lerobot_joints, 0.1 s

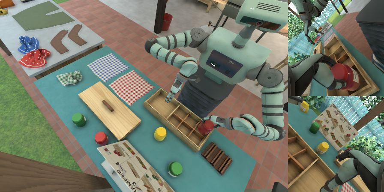R joints 78 54 -57 130 93 -121 127, 456 -104 980, 0 0 -100, 100 0 0, 81, tips 13 -10 103, 18 89 104, 3 90 105. L joints 38 47 -17 120 116 -106 7, 417 158 921, 0 0 -100, -14 99 0, 48, tips 13 -12 105, 17 -72 106, 3 -73 105. Torso joints 218. Base. Camera 934 40 1646, -44 -33 -83, -68 73 7
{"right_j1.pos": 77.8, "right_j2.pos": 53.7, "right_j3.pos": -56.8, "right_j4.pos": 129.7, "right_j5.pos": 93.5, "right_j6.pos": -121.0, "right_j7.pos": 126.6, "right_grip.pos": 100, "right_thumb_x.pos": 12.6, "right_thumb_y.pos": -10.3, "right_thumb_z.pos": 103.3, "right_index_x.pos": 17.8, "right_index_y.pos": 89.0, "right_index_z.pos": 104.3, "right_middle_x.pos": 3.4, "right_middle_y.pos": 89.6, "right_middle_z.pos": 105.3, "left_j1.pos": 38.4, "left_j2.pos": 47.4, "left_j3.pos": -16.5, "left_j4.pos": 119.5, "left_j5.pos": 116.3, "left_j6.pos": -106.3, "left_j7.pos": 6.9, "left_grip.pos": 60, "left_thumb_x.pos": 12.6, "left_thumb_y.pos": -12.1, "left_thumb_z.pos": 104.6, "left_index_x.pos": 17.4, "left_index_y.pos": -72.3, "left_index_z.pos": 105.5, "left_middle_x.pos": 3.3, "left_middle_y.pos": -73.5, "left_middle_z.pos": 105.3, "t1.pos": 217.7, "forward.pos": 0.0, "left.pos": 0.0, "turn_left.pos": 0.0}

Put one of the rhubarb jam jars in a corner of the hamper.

{"right_j1.pos": 77.8, "right_j2.pos": 53.7, "right_j3.pos": -56.8, "right_j4.pos": 129.7, "right_j5.pos": 93.5, "right_j6.pos": -121.0, "right_j7.pos": 126.6, "right_grip.pos": 100, "right_thumb_x.pos": 12.6, "right_thumb_y.pos": -10.3, "right_thumb_z.pos": 103.3, "right_index_x.pos": 17.8, "right_index_y.pos": 89.0, "right_index_z.pos": 104.3, "right_middle_x.pos": 3.4, "right_middle_y.pos": 89.6, "right_middle_z.pos": 105.3, "left_j1.pos": 37.8, "left_j2.pos": 46.9, "left_j3.pos": -16.6, "left_j4.pos": 119.3, "left_j5.pos": 115.5, "left_j6.pos": -106.1, "left_j7.pos": 6.3, "left_grip.pos": 41, "left_thumb_x.pos": 15.9, "left_thumb_y.pos": -50.5, "left_thumb_z.pos": 90.6, "left_index_x.pos": 16.6, "left_index_y.pos": -46.3, "left_index_z.pos": 100.6, "left_middle_x.pos": 4.1, "left_middle_y.pos": -58.5, "left_middle_z.pos": 102.4, "t1.pos": 217.8, "forward.pos": 0.0, "left.pos": 0.0, "turn_left.pos": 0.0}
